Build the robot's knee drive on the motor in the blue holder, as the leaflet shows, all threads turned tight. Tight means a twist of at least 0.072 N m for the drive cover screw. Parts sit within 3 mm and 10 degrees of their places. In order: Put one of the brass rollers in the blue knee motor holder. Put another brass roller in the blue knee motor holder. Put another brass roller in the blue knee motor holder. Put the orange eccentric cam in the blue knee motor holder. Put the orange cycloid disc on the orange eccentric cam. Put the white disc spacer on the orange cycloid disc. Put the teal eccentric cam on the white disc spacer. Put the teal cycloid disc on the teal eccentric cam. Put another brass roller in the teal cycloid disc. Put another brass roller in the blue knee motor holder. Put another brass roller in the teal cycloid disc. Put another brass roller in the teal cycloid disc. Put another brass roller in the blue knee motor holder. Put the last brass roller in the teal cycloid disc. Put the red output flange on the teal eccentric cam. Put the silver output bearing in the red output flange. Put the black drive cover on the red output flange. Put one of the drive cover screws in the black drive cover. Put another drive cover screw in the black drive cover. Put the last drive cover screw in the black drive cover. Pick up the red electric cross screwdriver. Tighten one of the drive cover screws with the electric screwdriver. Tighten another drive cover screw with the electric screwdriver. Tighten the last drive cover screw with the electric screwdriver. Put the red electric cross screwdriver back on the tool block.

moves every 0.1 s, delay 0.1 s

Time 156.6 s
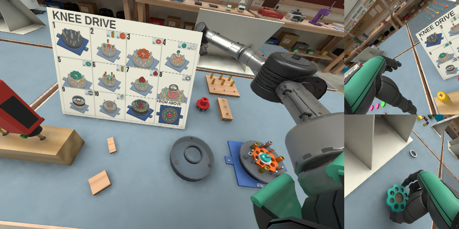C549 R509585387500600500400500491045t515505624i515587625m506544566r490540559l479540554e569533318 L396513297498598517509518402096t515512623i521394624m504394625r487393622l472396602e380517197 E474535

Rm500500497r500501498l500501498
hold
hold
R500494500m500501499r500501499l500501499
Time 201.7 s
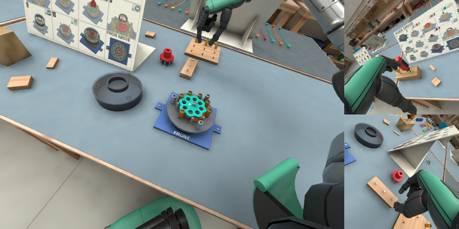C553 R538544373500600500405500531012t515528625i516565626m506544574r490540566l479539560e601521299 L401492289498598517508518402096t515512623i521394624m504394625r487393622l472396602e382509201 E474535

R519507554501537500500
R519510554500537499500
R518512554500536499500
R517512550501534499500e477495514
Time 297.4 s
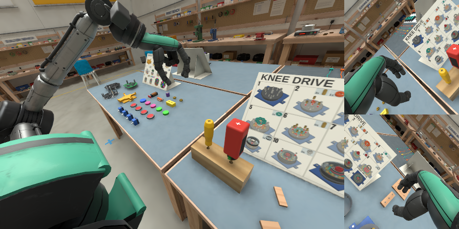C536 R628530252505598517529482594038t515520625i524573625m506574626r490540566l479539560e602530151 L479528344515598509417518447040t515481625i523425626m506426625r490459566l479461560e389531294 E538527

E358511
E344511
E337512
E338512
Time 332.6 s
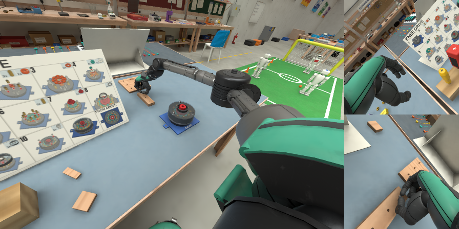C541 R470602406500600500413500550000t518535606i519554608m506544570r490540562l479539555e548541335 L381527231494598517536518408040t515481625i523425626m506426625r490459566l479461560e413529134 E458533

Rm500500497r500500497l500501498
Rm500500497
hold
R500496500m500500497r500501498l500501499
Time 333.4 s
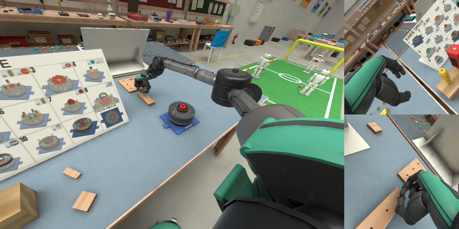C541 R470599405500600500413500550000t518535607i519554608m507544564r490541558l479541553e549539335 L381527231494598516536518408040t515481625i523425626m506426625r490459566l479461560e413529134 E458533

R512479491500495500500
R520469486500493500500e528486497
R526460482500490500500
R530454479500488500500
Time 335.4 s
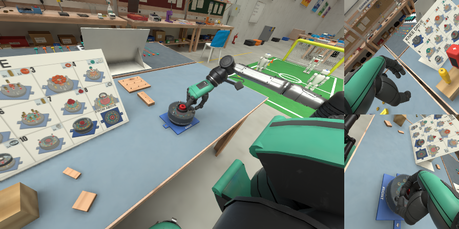C541 R535586359500600500406500467000t518535607i519554608m507545565r490542557l478541553e604533304 L381526231494598517536518408040t515481625i523425626m506426625r490459566l479461560e413529134 E458533

hold
R500500500
R500502501t501505497i500497499r500501500
hold
R500502501
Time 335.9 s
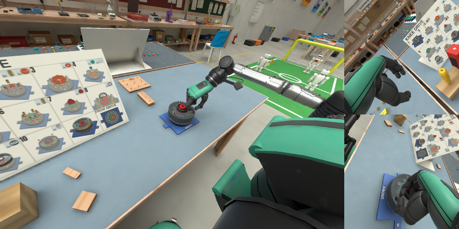C541 R535586360500600500406500467000t518535606i519554608m507545565r490542558l478541553e604533304 L381526231494598517536518408040t515481625i523425626m506426625r490459566l479461560e413529134 E458533

R500504500
R500506500t500503499i500498499
Rt500501500i500499500
R501502500t500499501i500500499
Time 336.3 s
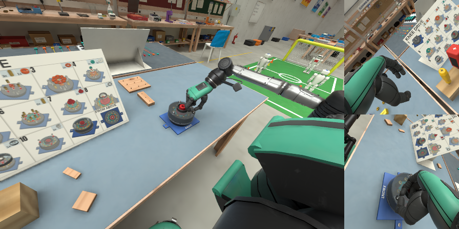C541 R535588360500600500406500467000t518536606i519555609m507545565r490542558l478541553e604533304 L381526231494598517536518408040t515481625i523425626m506426625r490459566l479461560e413529134 E458533

Rt500498500i500501499
Rt500497500i500502499
Rt500496500i499503500
Rt500495501i499506500m500500501r500499501l500500501
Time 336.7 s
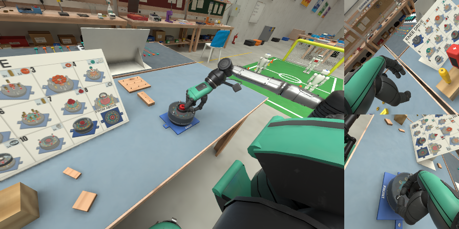C541 R535588360500600500406500467001t518534605i519556608m507545565r490542558l478541553e604533304 L381526231494598517536518408040t515481625i523425626m506426625r490459566l479461560e413529134 E458533

Rt500497501i499506500m500500502r500500502l500499504
Rt500499501m500500506r500497504
Rm500500506r500497504l500500503
Rm500500505r500498504l500500502
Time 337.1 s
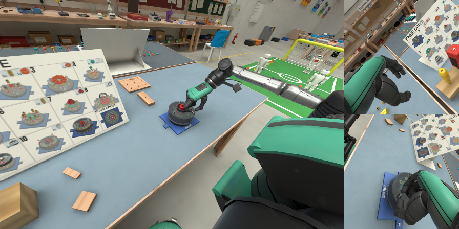C541 R535588360500600500406500467007t518531607i518563608m507544570r490540562l478540556e604533304 L381526231494598517536518408040t515481625i523425626m506426625r490459566l479461560e413529134 E458533

Rm500499504
Rr500500502l501500502
Rr500500502
hold
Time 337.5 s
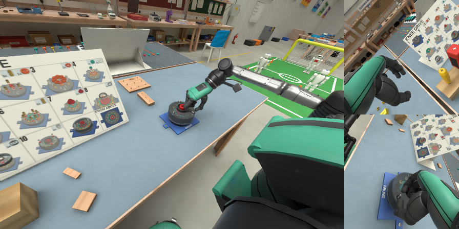C541 R535588360500600500406500467007t518531607i518563608m507543574r490539564l478540558e604533304 L381526231494598517536518408040t515481625i523425626m506426625r490459566l479461560e413529134 E458533

Ri500499500r500501501l500499501
Rr500501501
hold
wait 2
R500493500t500498500i500502500
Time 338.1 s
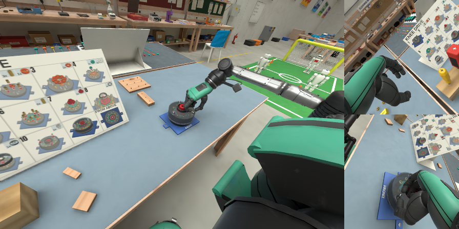C541 R535588360500600500406500467006t518531607i518562608m507543574r490540566l478539560e604533304 L381526231494598517536518408040t515481625i523425626m506426625r490459566l479461560e413529134 E458533

R500486500500502500500
R500486500501509500500
R500490500502517499500
R500495499503524498500
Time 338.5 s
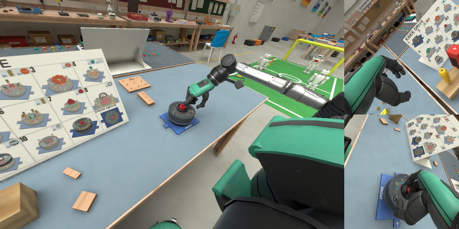C542 R535583360501600501402501479009t518530607i518564608m507543574r490540566l478539560e606533301 L381526231494598516536518408040t515481625i523425626m506426625r490459566l479461560e413529134 E458533

R501498499503528498500
R501500499503530499500e512499477
R500499500504531499500
R500499500504531498500
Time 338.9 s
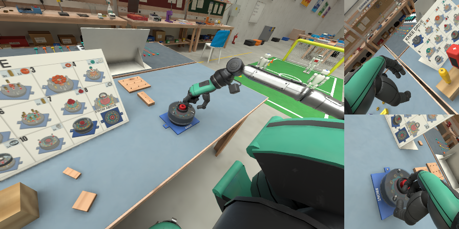C542 R535583360505600505404504529009t518529607i518564608m507543574r490540566l478539560e611532292 L381526231494598516536518408040t515481625i523425626m506426625r490459566l479461560e413529134 E458533

R501499499503530498500
R500499499503530498500
R500500500504531498500e502496494
R500500500504531499500
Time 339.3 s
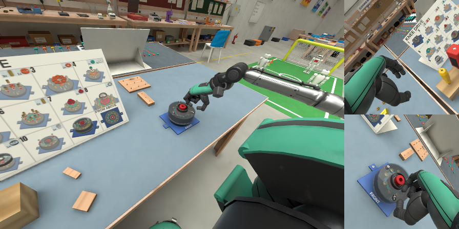C541 R535583360511599506427504568009t518529607i518564608m507543574r490540566l478539560e613529287 L381527231494598517536518408040t515481625i523425626m506426625r490459566l479461560e413529134 E458533

R500499500504531499500
R501499500503531498500
R500499501503530498500
R500501501503527498500
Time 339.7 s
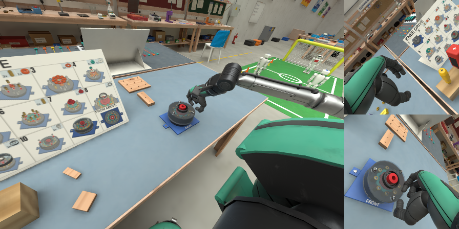C541 R536583360515599505459502591009t518529607i518564608m507543574r490540566l478539560e611528290 L381527231494598517536518408040t515481625i523425626m506426625r490459566l479461560e413529134 E458533

R500504500503522499500
R500509500502512499500
R500512500500504499500
R500509500
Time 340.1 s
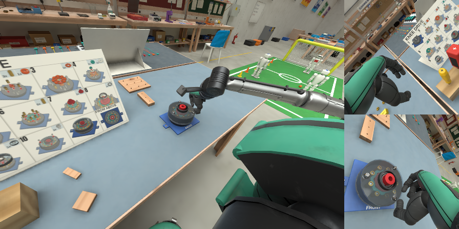C541 R536586360517598504479500598009t518529607i518564608m507543574r490540566l478539560e609528295 L381527231494598517536518408040t515481625i523425626m506426625r490459566l479461560e413529134 E458533

hold
hold
hold
R499501499500502500500
R499503498500504500500
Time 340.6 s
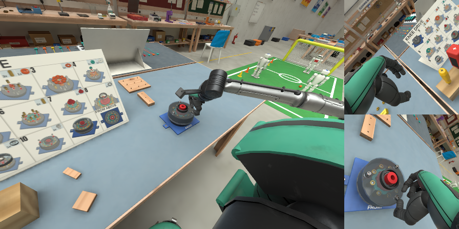C541 R536587360517598503480500598009t518529607i518564608m507543574r490540566l478539560e609528296 L381527231494598517536518408040t515481625i523425626m506426625r490459566l479461560e413529134 E458533

R499506498e500504502
R500508499
hold
hold
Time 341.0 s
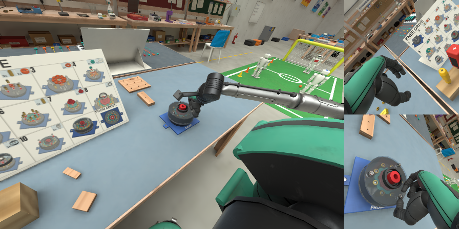C542 R535590359517598503482500598009t518529607i518564608m507543574r490540566l478539560e608529297 L381526231494598516536518408040t515481625i523425626m506426625r490459566l479461560e413529134 E458533

R500500500
Rt500505500i501495500
hold
Ri500495500
Rt500502500i500495500
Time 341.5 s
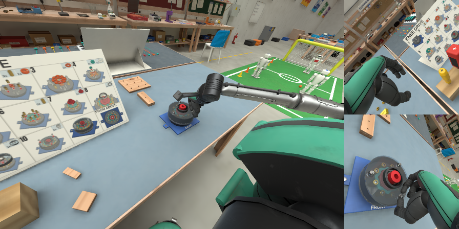C541 R535590359517598503482500598002t518534607i519559608m507543574r490540566l478539560e608529297 L381526231494598517536518408040t515481625i523425626m506426625r490459566l479461560e413529134 E458533

Ri500495500
Rt500502500i501495500
Rt500503500i501495500
Rt500499499i500499499
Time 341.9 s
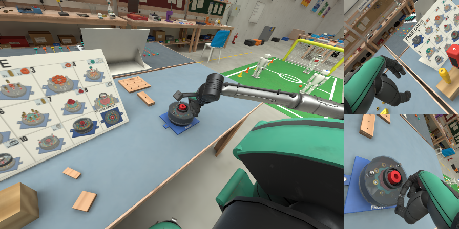C541 R535590359517598503482500598000t518535607i519555609m507543574r490540566l478539560e608529297 L381526231494598517536518408040t515481625i523425626m506426625r490459566l479461560e413529134 E458533

Rt500502498i500497498m500500498r500500498l501500499
Ri500497497m500500497r500500497l501500497
Rt501504498i501496498m500500497
Rm500500497r500500497l501500497
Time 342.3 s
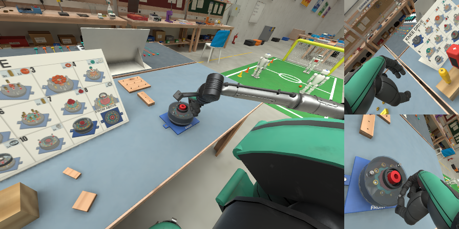C541 R535590359517598503482500598000t518535606i519554607m507544571r490540563l479539557e608529297 L381526231494598517536518408040t515481625i523425626m506426625r490459566l479461560e413529134 E458533

Rm500500497r500500497l501500498
Rm500500497l500500498
Rm500500497r500500497l500500498
R500497500
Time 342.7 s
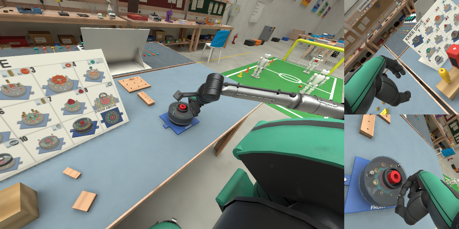C541 R535590359517598503482500598000t518535606i519554607m507544568r490540560l479539555e608529297 L381526231494598517536518408040t515481625i523425626m506426625r490459566l479461560e413529134 E458533

R500493500m500500497r500501498l500501498
R501492500499499504500
R502495500497499510500
R502498500496498514500m500501499r500501499l500501499
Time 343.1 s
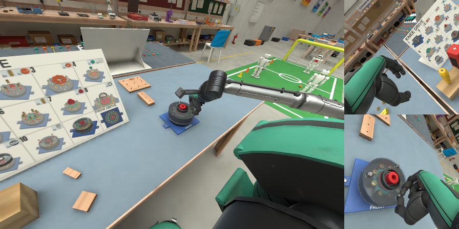C541 R535587359511599501481501598000t518535606i519554608m507544565r490541559l479540553e610528293 L381527231494598517536518408040t515481625i523425626m506426625r490459566l479461560e413529134 E458533

R502500500496498515500
R502500501496498516500
R502500501496498516500
R502500500496498516500
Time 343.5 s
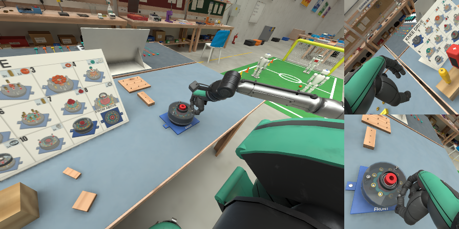C541 R535587359488599495478502597000t518535606i519554608m507545564r490541558l478541552e613528285 L381526231494598517536518408040t515481625i523425626m506426625r490459566l479461560e413529134 E458533

R502500500495497516500e505505485
R502500500495497516500
R501501500496498516500
R501501500496498516500
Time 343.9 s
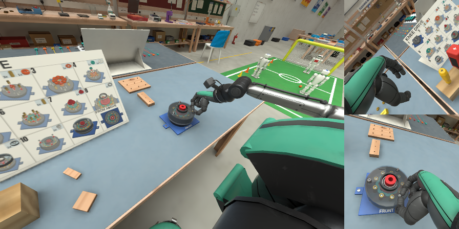C541 R535588359465593487474503596000t518535606i519554608m507545564r490541558l478541552e615530279 L381527231494598517536518408040t515481625i523425626m506426625r490459566l479461560e413529134 E458533

R502501501495498516500
R502501501495498515500
R501501500496498515500
R501501500496498516500
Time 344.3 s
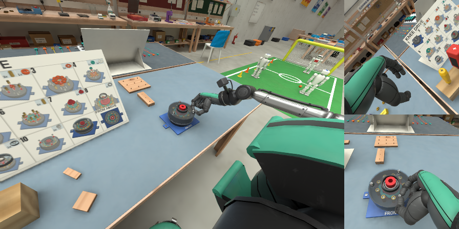C541 R535588359443580480470503595000t518535606i519554608m507545564r490541558l478541552e616534276 L381527231494598517536518408040t515481625i523425626m506426625r490459566l479461560e413529133 E458533

R502501500496498515500
R501500500497498511500
R500500500498499506500
hold
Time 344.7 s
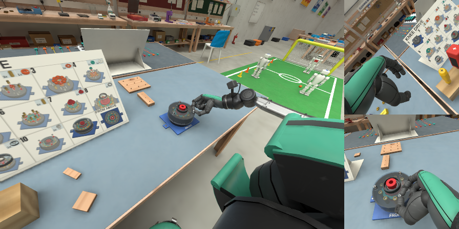C541 R535588359433570475468502595000t518535606i519554608m507545564r490541558l478541552e616541275 L381527231494598517536518408040t515481625i523425626m506426625r490459566l479461560e413529133 E458533

hold
hold
R501500501502500500500
R501501501505500501500
R501501501506500502500
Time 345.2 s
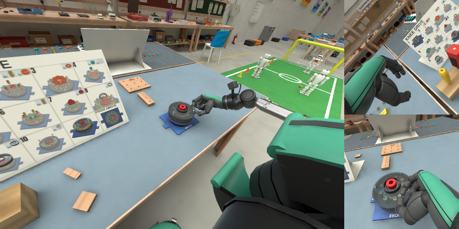C541 R535588359432571479468497595000t518535606i519554608m507545564r490541558l478541552e616542274 L381527231494598517536518408040t515481625i523425626m506426625r490459566l479461560e413529133 E458533

R501501501505500502500
R500501501503500501500
R500502500
hold
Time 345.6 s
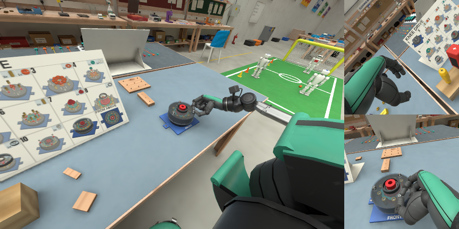C541 R535588360431570481468493594000t518535606i519554608m507545564r490541558l478541552e616544273 L381527231494598517536518408040t515481625i523425626m506426625r490459566l479461560e413529134 E458533

hold
hold
R500502500
R500504500
R500503500
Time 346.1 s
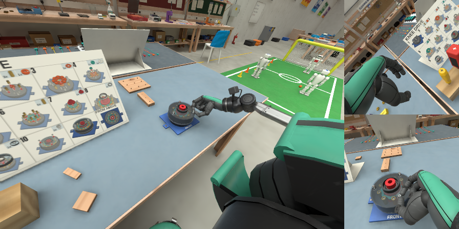C541 R535590360431570481468494594000t518535606i519554608m507545564r490541558l478541552e616544273 L381527231494598517536518408040t515481625i523425626m506426625r490459566l479461560e413529134 E458533

hold
hold
Rt500502499i500498499
Rt499500500i500499500
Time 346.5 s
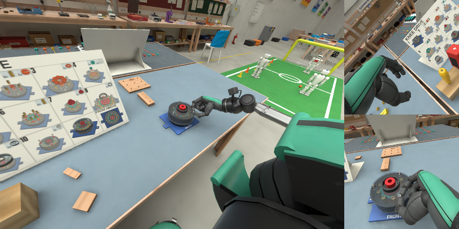C541 R535590360431570481468494594000t518535606i519554608m507545564r490541558l478541552e616544273 L381527231494598517536518408040t515481625i523425626m506426625r490459566l479461560e413529134 E458533

Rt500499500i500501500
Rt500498500i500502500
Rt500497501i500503500
Rt500496501i500503500
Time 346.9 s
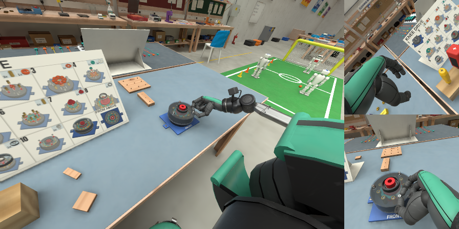C541 R535590360431570481468494594002t518533606i519556608m507545564r490541558l478541552e616544273 L381527231494598517536518408040t515481625i523425626m506426625r490459566l479461560e413529134 E458533

R500500500t500495501i500504500
Rt500495500
Rt500496500
hold
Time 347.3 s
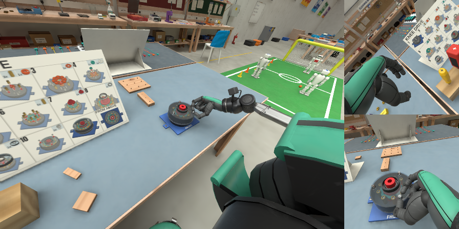C541 R535590360431570481468494594009t519528606i519559608m507545564r490541558l478541552e616544273 L381527231494598517536518408040t515481625i523425626m506426625r490459566l479461560e413529134 E458533

hold
hold
R500489500e500501498
R500479500
R500476500t499503500i499502500m500499504r500500502l500499502
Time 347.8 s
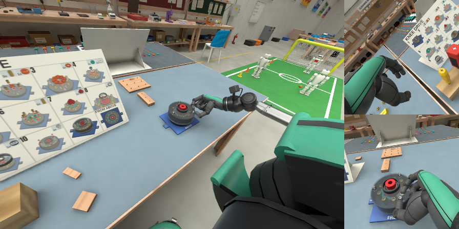C542 R535585360431570481468494594009t519528606i519559608m507545564r490541558l478541552e616543272 L381526231494598516536518408040t515481625i523425626m506426625r490459566l479461560e413529134 E458533

R500479500t499504499m500499507l501497503
R500488500t499504500i499502500m500499507r500499506l501498505
R500496500m499500506
Rr500499504l500500503
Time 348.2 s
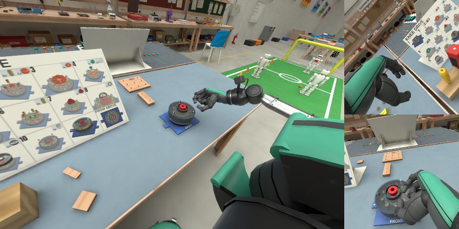C542 R535579360431570481468494594006t518532606i518562608m507543572r490540563l479539557e616542272 L381526231494598517536518408040t515481625i523425626m506426625r490459566l479461560e413529134 E458533

Rl500500503
Rm500500501r500500502l500500501
Rt500497504i499504506m500500505
Rt500485514i498517515m499505523
Rt501468518i502532517m498528544
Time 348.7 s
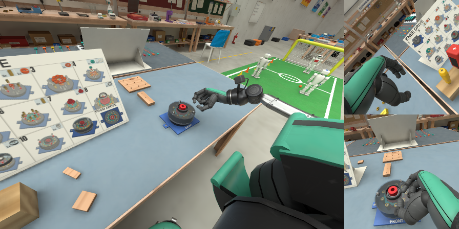C542 R535579360431570481468494594013t518528612i517568616m506543581r491540566l479539559e616542272 L381526231494598517536518408040t515481625i523425626m506426625r490459566l479461560e413529134 E458533

Rt499465512i503536509m499552544l500500501
Rt499473503i506524501m501552527
Rt497486499i505510499m502537508
Rt498492499i504503499m502518501
